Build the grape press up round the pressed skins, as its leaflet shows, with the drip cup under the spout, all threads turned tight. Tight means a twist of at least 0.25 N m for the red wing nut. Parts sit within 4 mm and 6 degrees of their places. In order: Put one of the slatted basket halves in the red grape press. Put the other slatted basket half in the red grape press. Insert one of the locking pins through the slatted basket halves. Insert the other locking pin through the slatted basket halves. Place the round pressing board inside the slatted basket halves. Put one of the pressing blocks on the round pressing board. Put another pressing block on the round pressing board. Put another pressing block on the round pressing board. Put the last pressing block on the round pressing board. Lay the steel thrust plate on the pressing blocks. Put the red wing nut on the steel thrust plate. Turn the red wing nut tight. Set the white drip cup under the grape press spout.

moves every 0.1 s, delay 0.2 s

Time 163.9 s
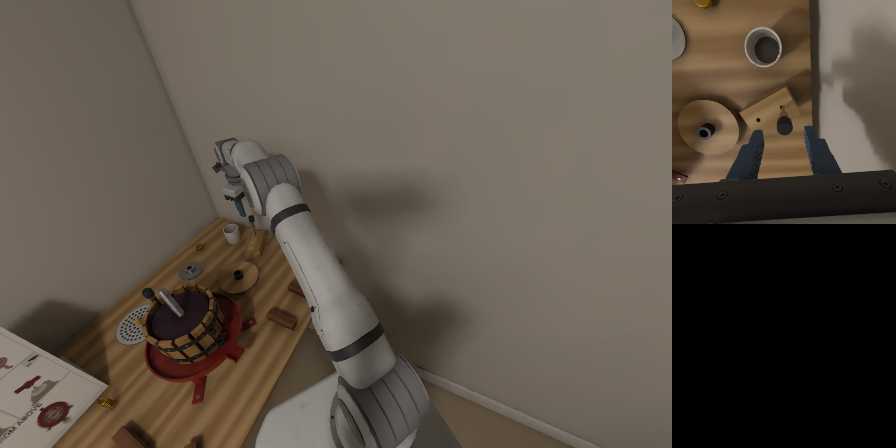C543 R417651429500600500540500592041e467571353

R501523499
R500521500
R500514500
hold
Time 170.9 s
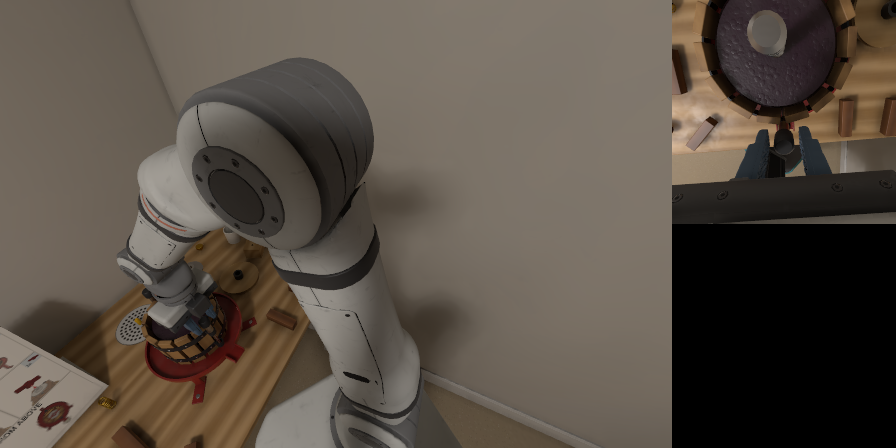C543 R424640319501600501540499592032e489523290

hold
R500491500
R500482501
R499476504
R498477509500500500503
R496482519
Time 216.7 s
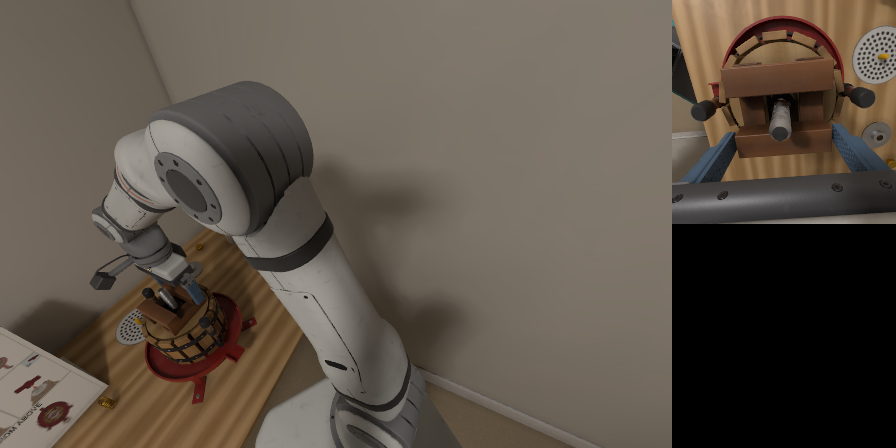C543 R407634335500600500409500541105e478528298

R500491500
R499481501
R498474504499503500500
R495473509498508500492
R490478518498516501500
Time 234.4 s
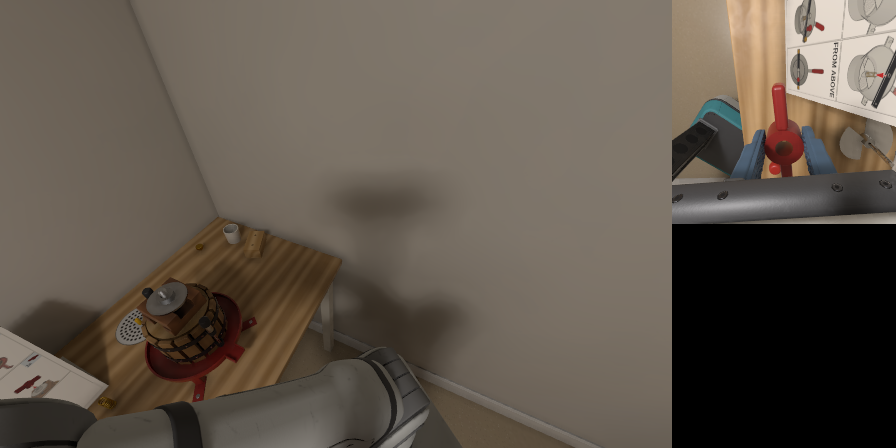C543 R387645214500600499406500533038e460541251

R509479565500497500500
R509479564501497499500
R509479564501496499500
R509479564501496500500
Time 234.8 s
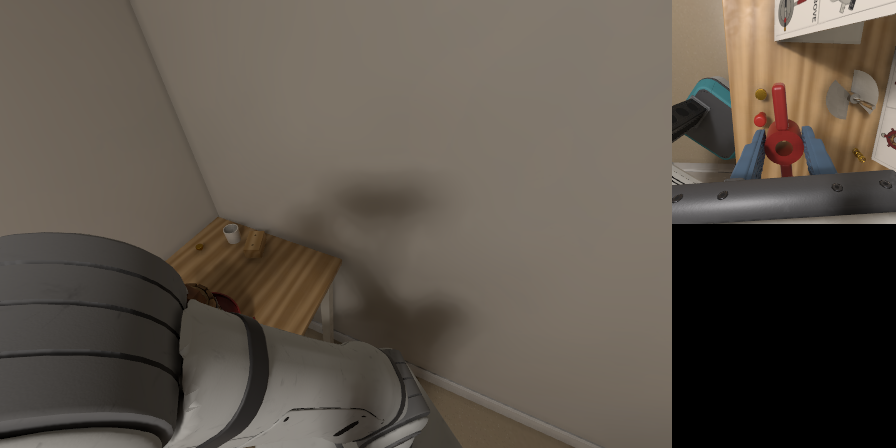C543 R391636241500600499404500528038e469531265

R509479565500497500500
R509479565500497500500
R509479564501496500500
R509479564501496500500
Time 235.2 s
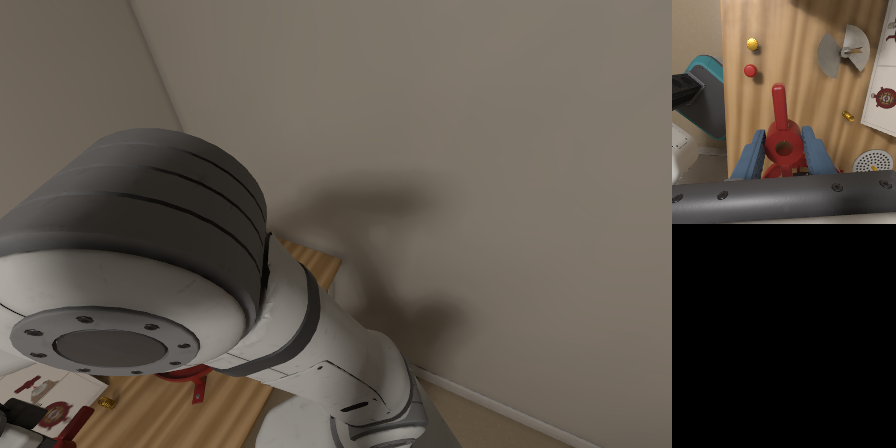C543 R395627269500600499403500523038e478526276

R509479565501496499500
R508480565501496500500
R508481565500496500500
R508482564500497500500
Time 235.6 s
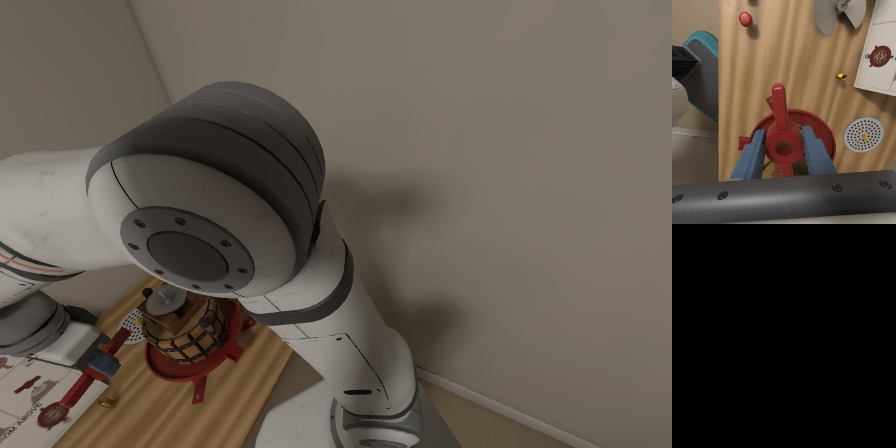C543 R399618297500600499401500517038e484524284

R507485561501497500500
R506491550501497500500
R505497537
R502504522501499500500
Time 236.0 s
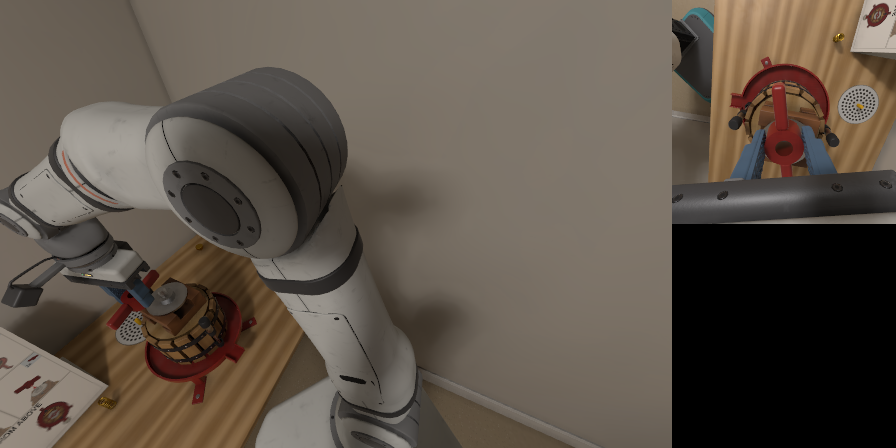C543 R403612322500600499401500512038e485524291

R501508510
R500505503
hold
hold
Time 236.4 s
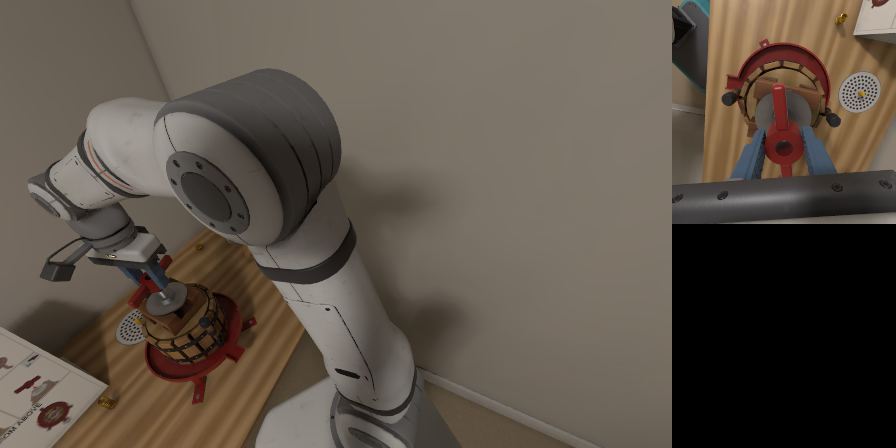C543 R403615328500600500401500512038e484525293

hold
R500502499
R501505499
R501506499
R501505499
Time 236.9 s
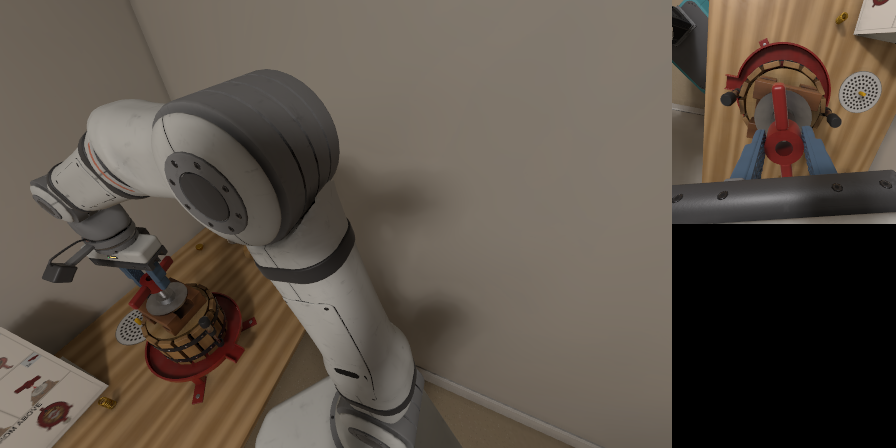C543 R403616328500600500401500512038e483525293

R501504499
R500503499
R500502500
R500501500
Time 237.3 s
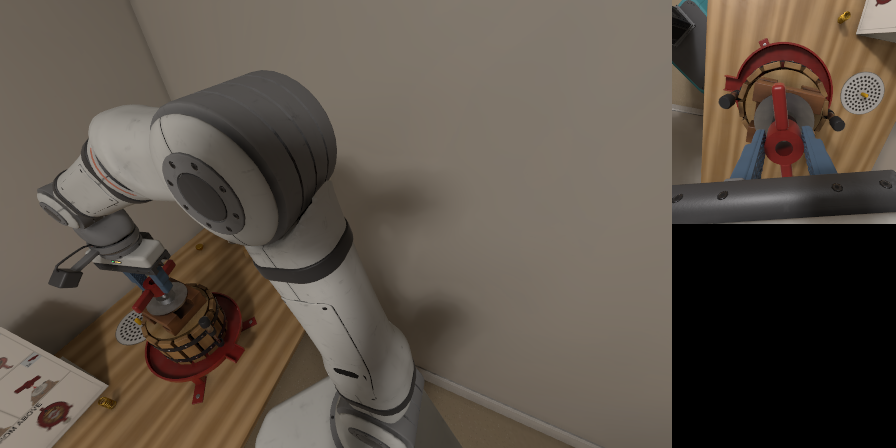C543 R403618327500600500401500512038e483525293

hold
hold
R499500500501509499500
R499500500501520499500
R499500500500533500500
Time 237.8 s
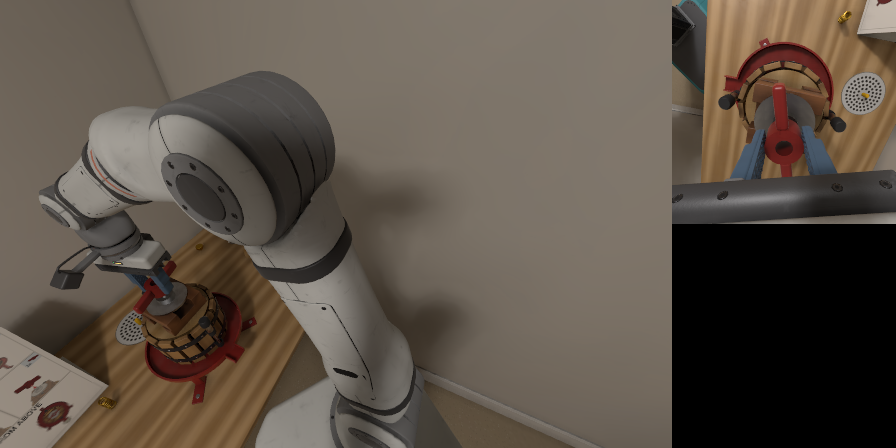C543 R403619328500600500401500517038e482525293

R499500500500542500500
R499500500500546500500
R499500501500546500500
R499500501500546500500
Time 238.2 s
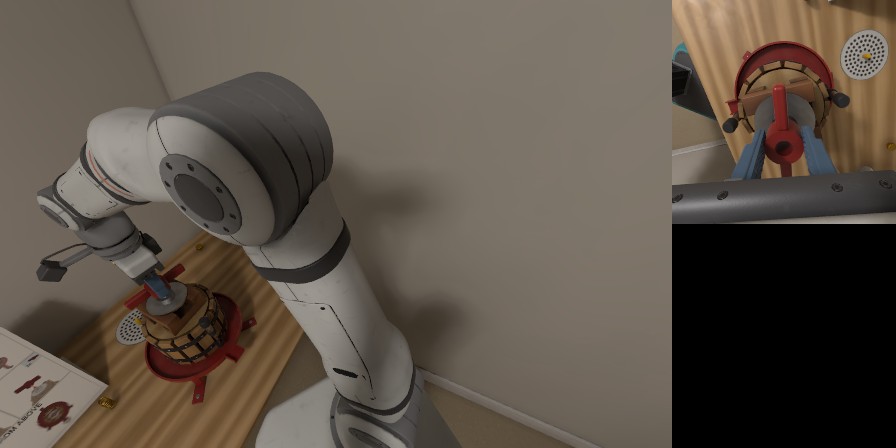C543 R403619328500600500421500561038e482525293

R499500501500546500500
R499500501500547500500
R499500501500547500500
R499500501500546500500
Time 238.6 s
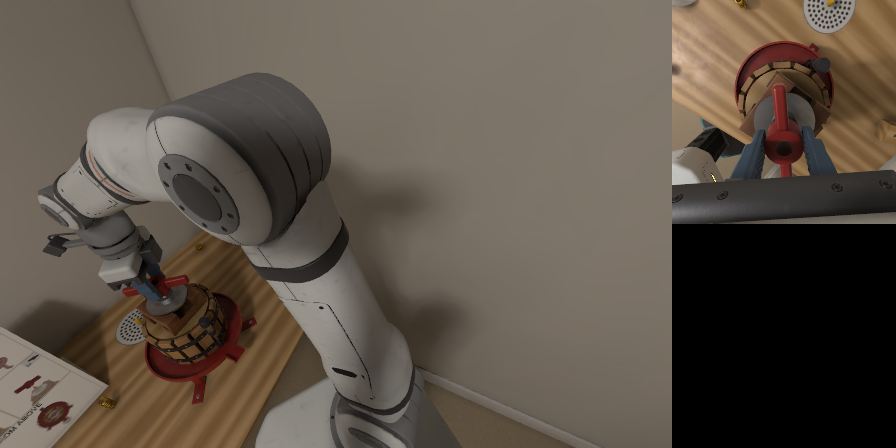C543 R403619328500600500487500599038e482525294

R499500501500546500500
R500500501501546500500
R500500501501546500500
R500500501500547500500
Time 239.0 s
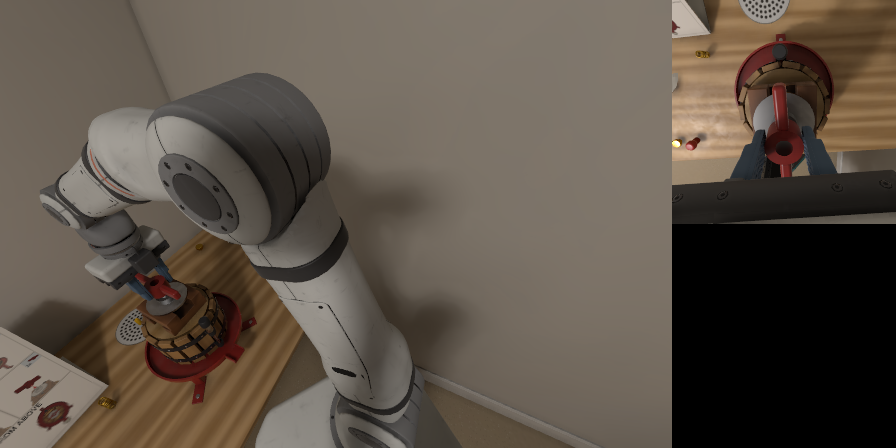C543 R403619328500600499554500584038e482525294

R500500501500547500500
R500500501501546500500
R500500501501546500500
R501500501500546500500
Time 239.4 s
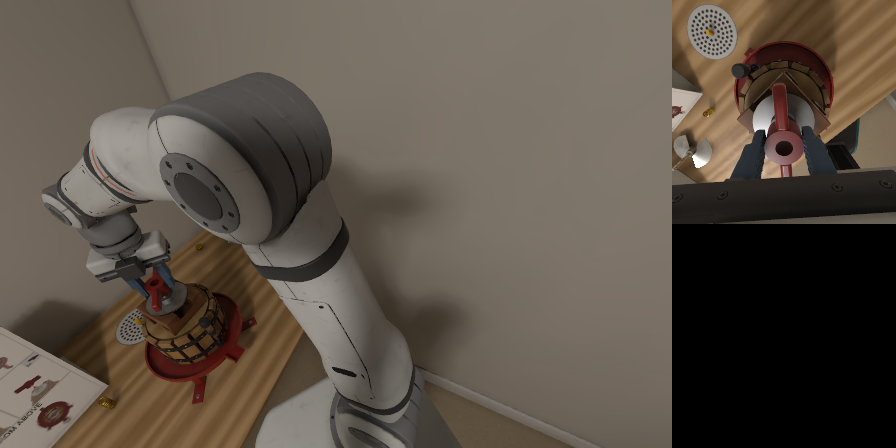C543 R403619328500600499595500530038e482525294

R501500501500545500500
R501500501500537500500
R500500501500526500500
R500500501500514500500
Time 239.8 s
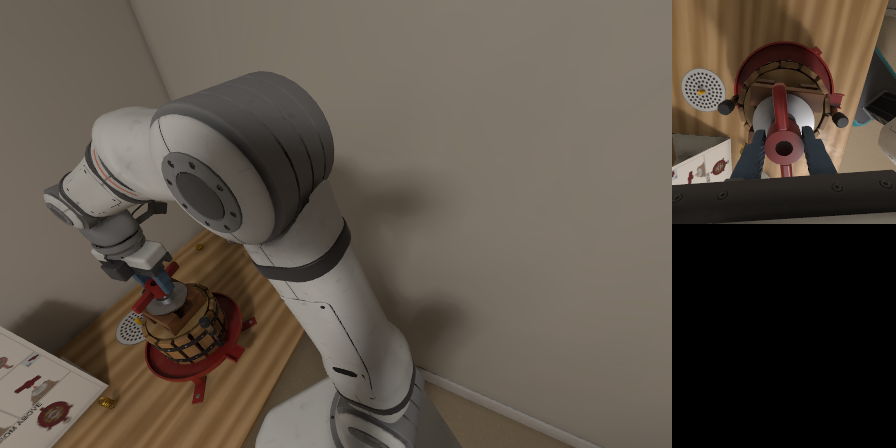C543 R404619328500600499594500467038e482525294

hold
hold
R500499500500500500500
hold
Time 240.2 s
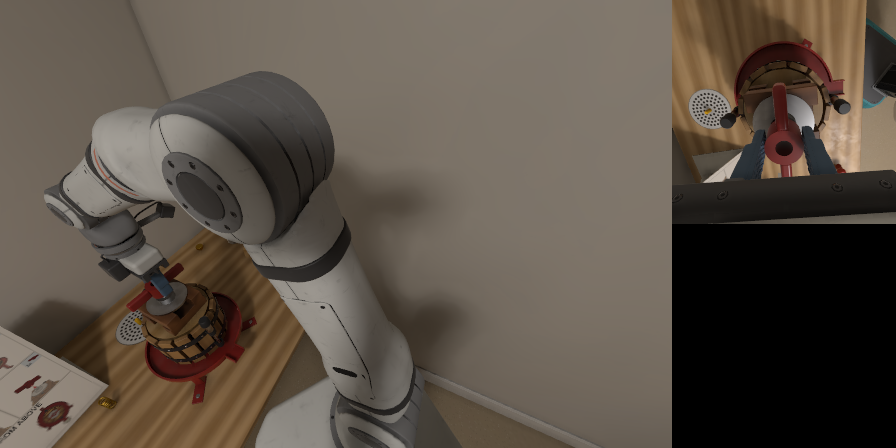C543 R404619328500600499589500455038e482525294

hold
hold
R500500500500500500514
hold
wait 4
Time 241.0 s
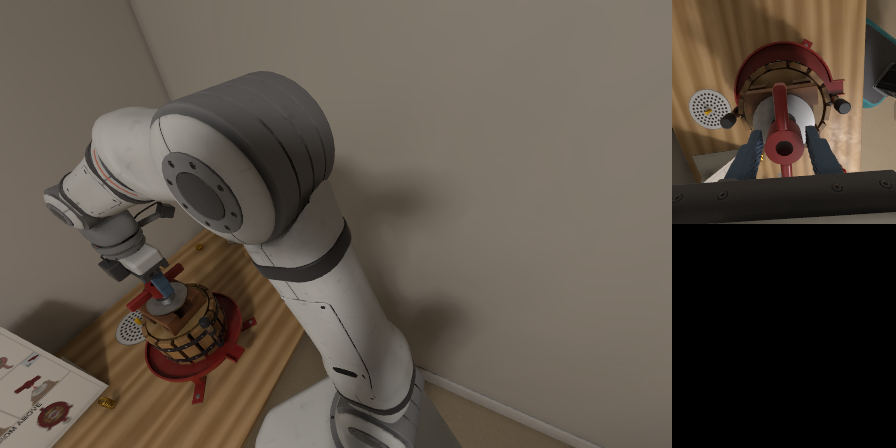C543 R404619328500600500589500455052e483525294

R500492501
R500485501500500500496
R501483499
R502485496500500500495
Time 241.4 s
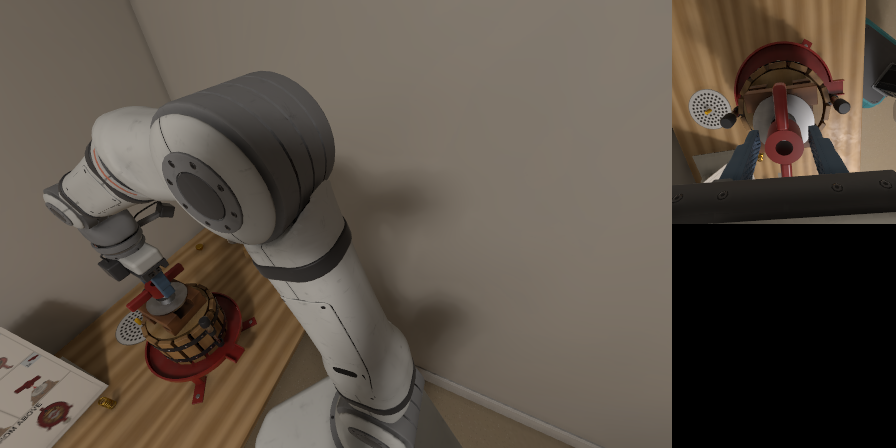C543 R404618328500600499589500455052e483525294

R504491493500500500495
R506496491
R506499489500499500495
R506500488
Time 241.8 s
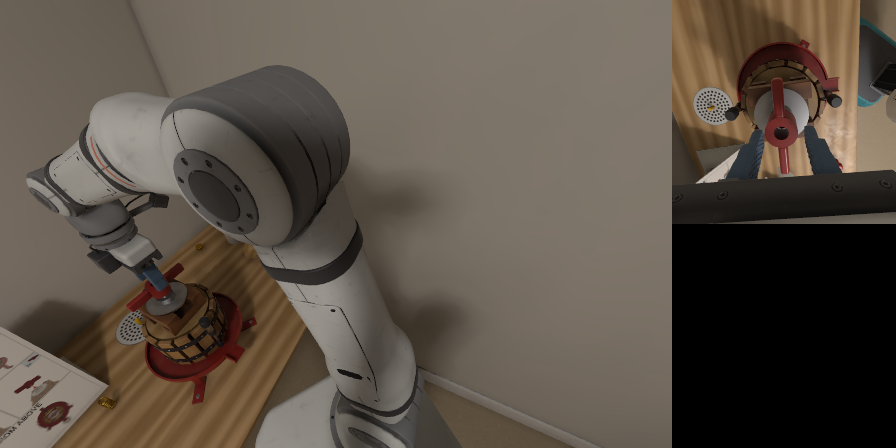C543 R405612327499600500589500455044e487524292

R507500488500500500495
R507501488
R505504490500500500495
R503508493
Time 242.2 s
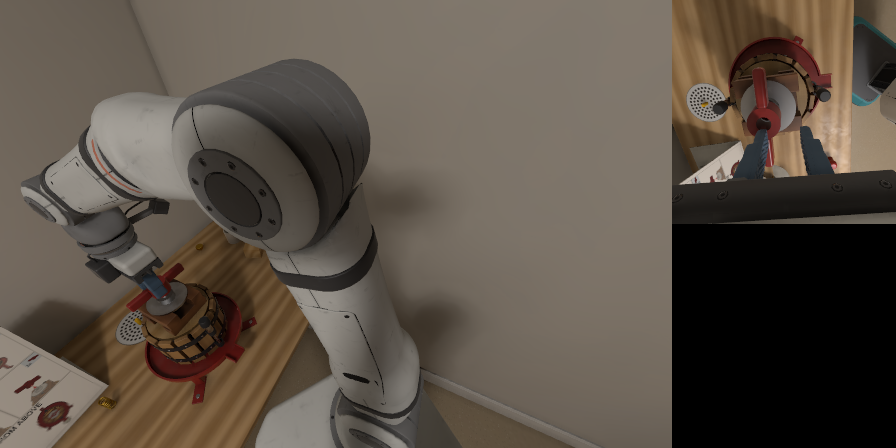C543 R408612322499600500590501456034e490522289

R501513496500500499495
R498515498
R495516495499500499495
R489516493
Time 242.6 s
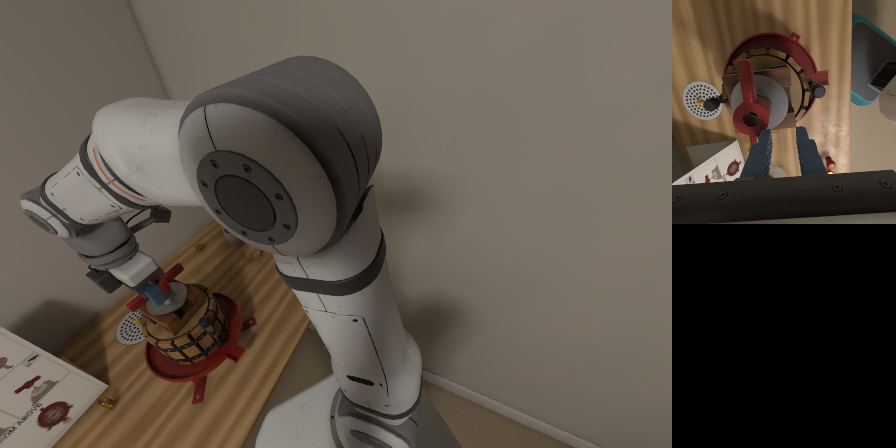C543 R408614319499600501590502456025e490522288

R480516492497500497495
R470516495
R464515507497498498496
R469502526
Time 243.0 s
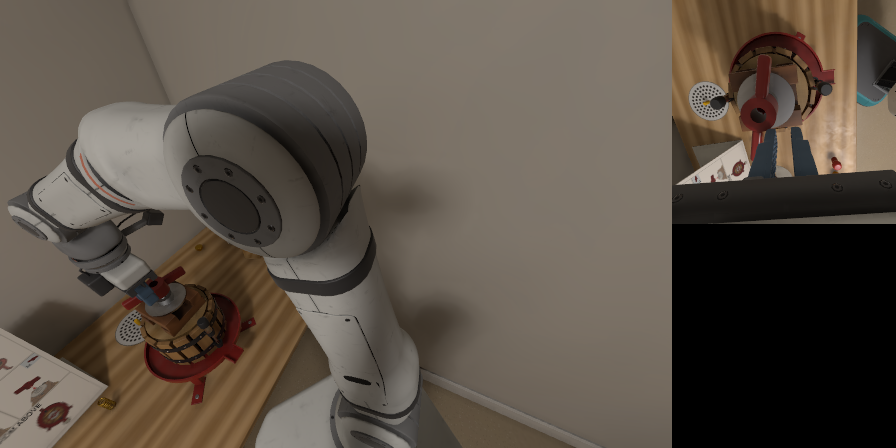C543 R402616318499600502589502454014e482525290

R484499538499500501497
R498500542
R518500538500500500497
R533500529
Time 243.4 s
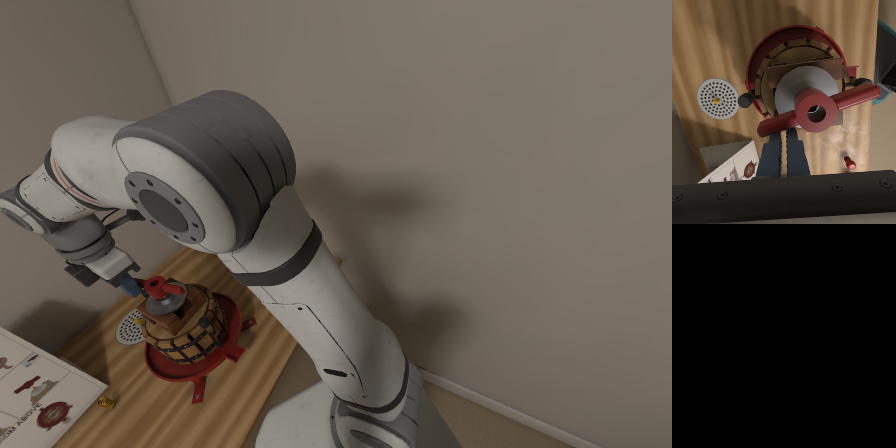C543 R393618327500600500589500455003e474529295

R541500511
R543500494
R535499476
R523500464
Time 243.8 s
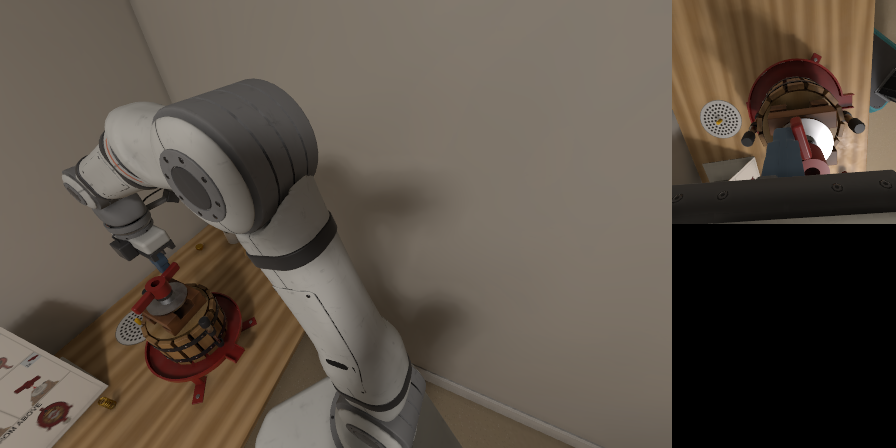C543 R407619339500600500589500455000e485525296

R505501458
R488501459
R471500469
R460500483
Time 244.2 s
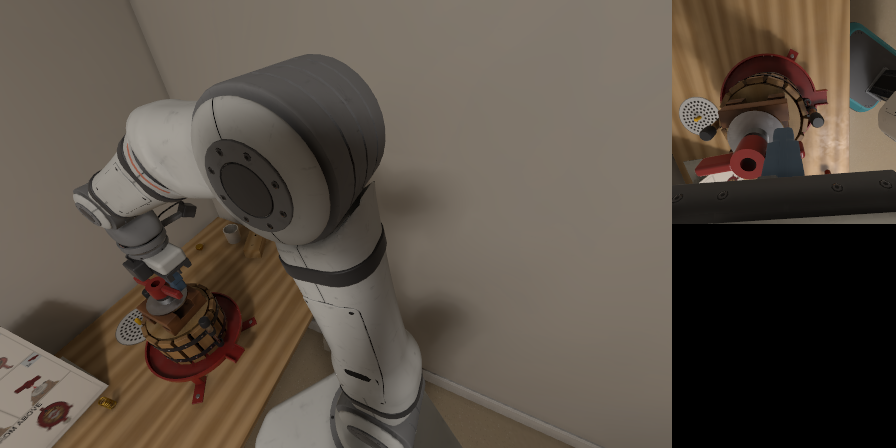C543 R413619324500600500589500455000e491522289

R457501502
R462501519
R474501534
R489501542
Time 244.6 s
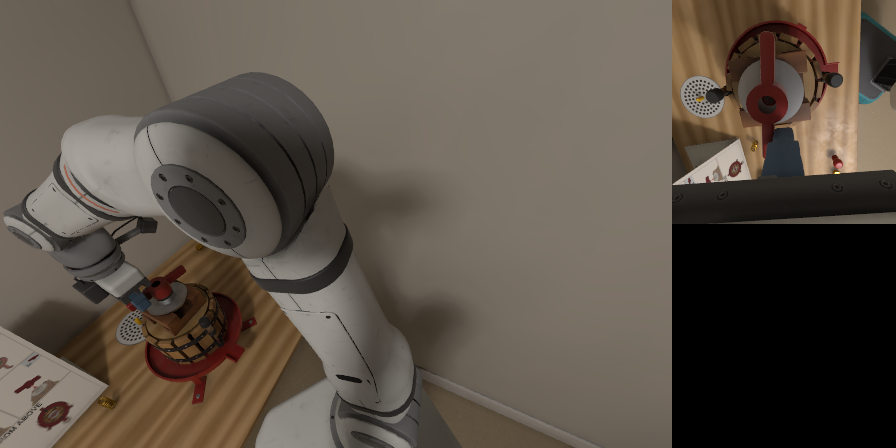C543 R397619320501600500589500455000e477527293

R509501541
R525500535
R538500520
R543500503
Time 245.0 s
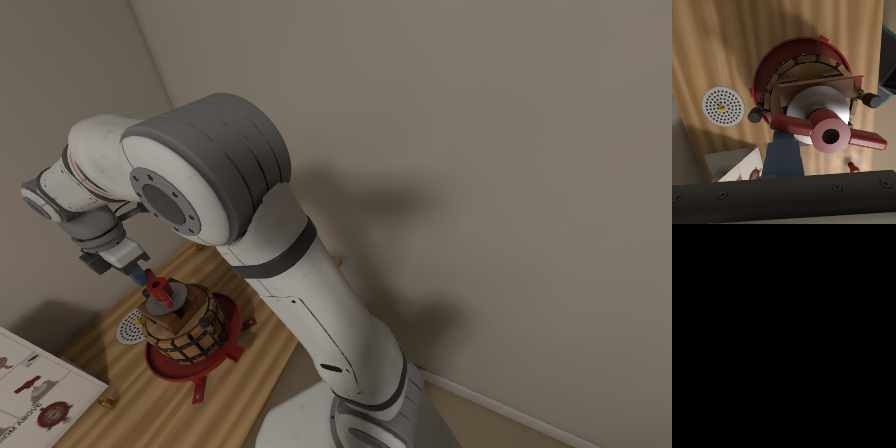C543 R396620336500600499589500455000e476529299

R540500484
R531500470
R514500460
R497500457
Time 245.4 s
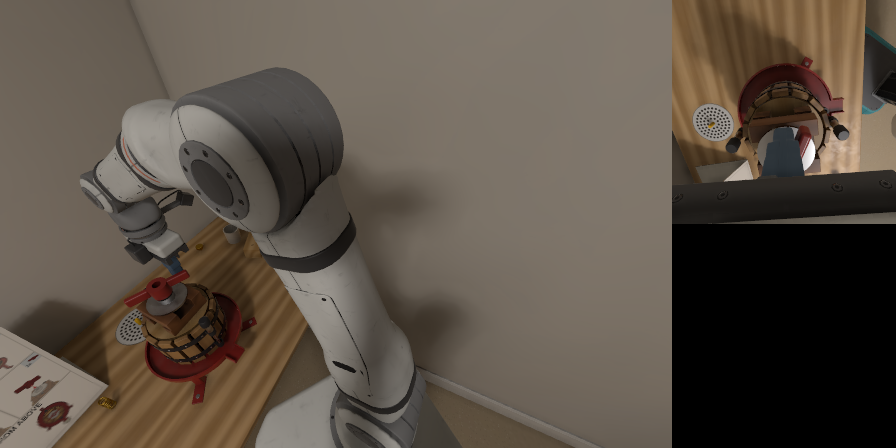C543 R412620335499600500589500455000e489523293

R479501464
R465501475
R458501493
R458501510
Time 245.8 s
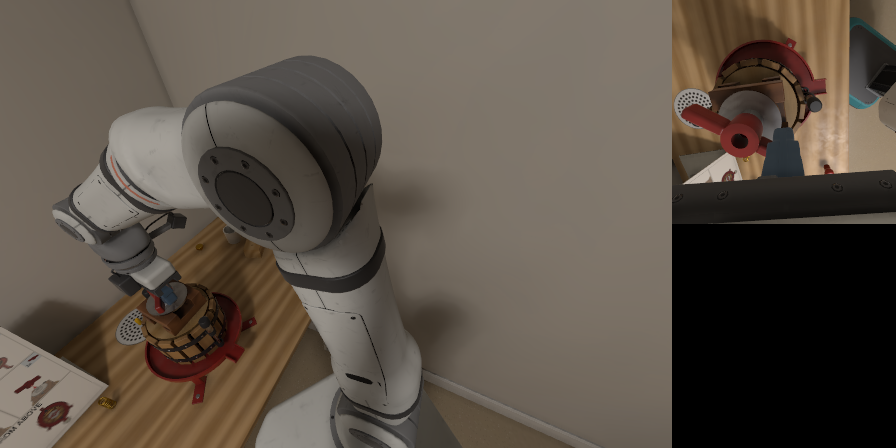C543 R408620319500600500589500455000e486524290

R467500527
R480501538
R500501542
R517500540
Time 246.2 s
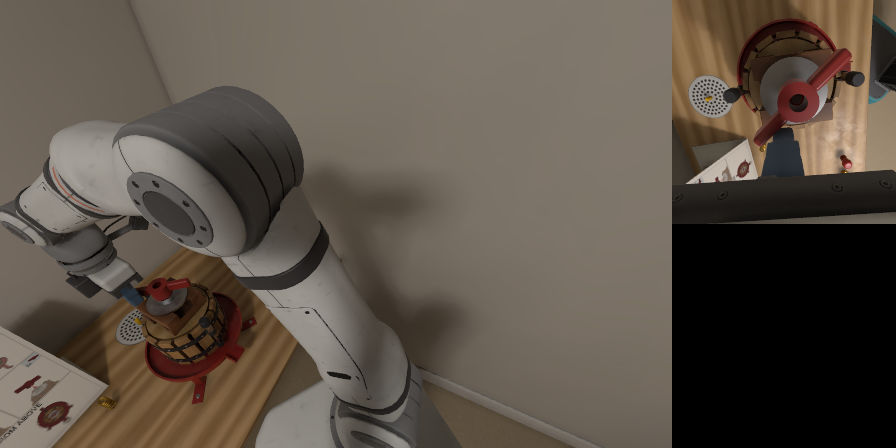C543 R393620325501600500589499455000e474529296

R532499528
R541500513
R543500493
R537500477
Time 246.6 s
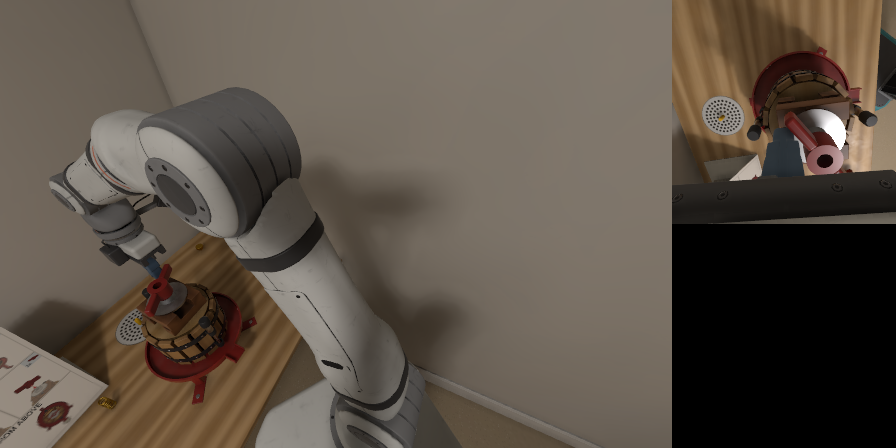C543 R402621339500600500589500455000e480527298

R523500463
R506501457
R487501460
R471500468
